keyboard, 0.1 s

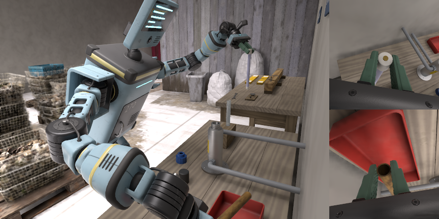R 79 461 411, 43 84 32, -69 8 72, 22. L 439 89 1184, 37 58 -73, -89 1 -45, 21. Base. Camera 566, -2 31 95, 100 5 0

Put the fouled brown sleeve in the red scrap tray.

R> f14 x6 L> x6
